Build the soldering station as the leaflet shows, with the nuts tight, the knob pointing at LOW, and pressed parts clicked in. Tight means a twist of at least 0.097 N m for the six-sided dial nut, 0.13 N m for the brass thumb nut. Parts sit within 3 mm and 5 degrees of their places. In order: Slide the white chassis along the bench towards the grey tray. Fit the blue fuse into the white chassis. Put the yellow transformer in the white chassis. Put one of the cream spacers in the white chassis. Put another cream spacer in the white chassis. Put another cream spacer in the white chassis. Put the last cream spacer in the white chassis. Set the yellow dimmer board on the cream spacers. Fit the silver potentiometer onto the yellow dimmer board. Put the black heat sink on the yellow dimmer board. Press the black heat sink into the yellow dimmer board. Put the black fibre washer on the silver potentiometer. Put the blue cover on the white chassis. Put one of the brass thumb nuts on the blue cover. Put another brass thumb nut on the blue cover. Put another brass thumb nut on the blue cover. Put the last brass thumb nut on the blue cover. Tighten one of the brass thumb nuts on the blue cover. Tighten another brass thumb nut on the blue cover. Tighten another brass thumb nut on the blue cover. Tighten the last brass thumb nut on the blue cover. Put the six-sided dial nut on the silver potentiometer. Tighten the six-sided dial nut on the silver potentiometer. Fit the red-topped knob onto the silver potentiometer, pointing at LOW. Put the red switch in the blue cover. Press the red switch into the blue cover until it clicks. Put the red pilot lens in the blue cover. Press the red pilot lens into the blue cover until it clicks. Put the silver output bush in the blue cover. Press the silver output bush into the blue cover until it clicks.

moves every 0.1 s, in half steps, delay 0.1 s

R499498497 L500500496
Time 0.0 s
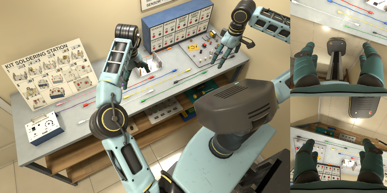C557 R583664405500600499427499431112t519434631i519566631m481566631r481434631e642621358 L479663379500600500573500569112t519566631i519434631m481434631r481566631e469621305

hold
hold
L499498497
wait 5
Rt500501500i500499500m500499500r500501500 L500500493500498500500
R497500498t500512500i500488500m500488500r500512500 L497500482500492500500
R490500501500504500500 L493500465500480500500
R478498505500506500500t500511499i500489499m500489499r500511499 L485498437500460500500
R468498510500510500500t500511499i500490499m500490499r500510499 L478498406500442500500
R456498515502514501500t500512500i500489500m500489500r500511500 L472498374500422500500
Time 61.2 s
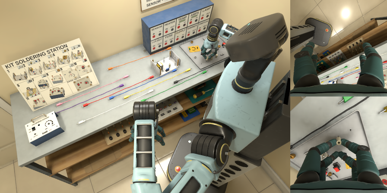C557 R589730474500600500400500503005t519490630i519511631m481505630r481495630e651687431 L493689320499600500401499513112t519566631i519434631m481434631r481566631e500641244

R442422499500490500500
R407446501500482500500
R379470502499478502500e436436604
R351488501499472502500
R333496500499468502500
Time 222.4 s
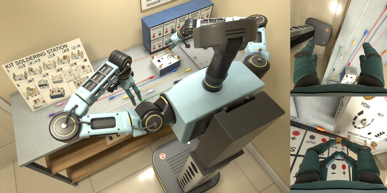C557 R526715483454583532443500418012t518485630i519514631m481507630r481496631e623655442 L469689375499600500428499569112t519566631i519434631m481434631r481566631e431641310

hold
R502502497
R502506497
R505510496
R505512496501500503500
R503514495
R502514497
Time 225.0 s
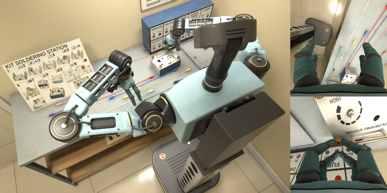C557 R529720485489594533402495480012t518485630i519514630m481507630r481496631e607656445 L469689375499600500428499569112t519566631i519434631m481434631r481566631e431641310

R519504496465652504500
R520506491467650508500e455516496
R517504487471650513500e472514499
R518504483475650513500e493512500
R513504480481650516500e516512501
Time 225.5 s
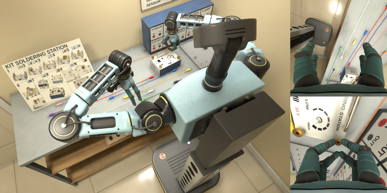C557 R532721484509599507433500575012t518485630i519514630m481507630r481496631e596658445 L469689375499600500428499569112t519566631i519434631m481434631r481566631e430641310

R509502478484650514500
R505500477488650509500
R500500477487646502500
R497498479488626497500
R494498482490600496500
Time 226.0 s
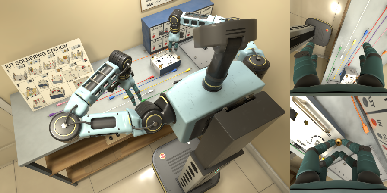C557 R534721480499600492529508595012t518486630i519514631m481507630r481496631e600660445 L469689375499600500428499569112t519566631i519434631m481434631r481566631e431641309

R496498488493564496500
R498498492497534498500
hold
hold
hold
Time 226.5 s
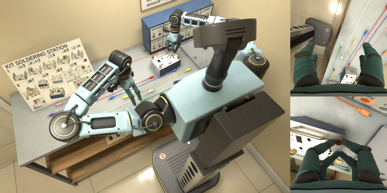C557 R533721478497599488568511572012t518486630i519514631m481507630r481496631e600661445 L469689375499600500428500569112t519566631i519434631m481434631r481566631e431641310

Ri500487495
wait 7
Rt500506499r500512494
Rm500489494r500511494
R501498498500500500500t500506498
Rm500490495
Rr500510494
Rm500490495
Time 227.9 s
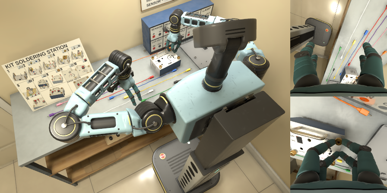C557 R533721478497599488570511571012t518486631i519514631m481507630r481496630e600661445 L469689375499600500428499569112t519566631i519434631m481434631r481566631e431641309

R501498498500500500500m500491495
Rr500509495
hold
Rm500492495
Rr500508495
Rt500503499i500494498m500499498r500501498 L501488498
Rt500499500i500501500m500505500r500495500 L501468498t500499500i500501500m500501500r500499500
R502490497502498501500t500498500i500503500m500507501r500493501 L503444499t500488500i500512500m500512500r500488500
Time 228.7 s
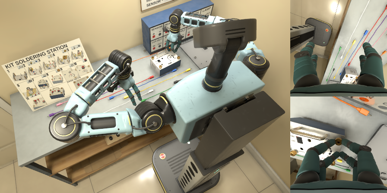C557 R533721479497599488570511571013t518485631i519514631m481509629r481495629e600661445 L469688375499600500428499569112t519566631i519434631m481434631r481566631e431641310

R502474497t500496500i500504500m500508501r500492501 L505424503
R502460497502494501500t500495500i500505500m500510501r500486501 L509424512501500498500t500489500i500511500m500511500r500489500
R501450498500488500500t500498500 L516440527502498497500t500489500i500511500m500511500r500489500
R500456500500476500500i500501500m500505501r500492501 L523462543505498496500t500489500i500511500m500511500r500489500
R497472501501460498500m500502501 L531480557506496494500t500489500i500511500m500511500r500489500
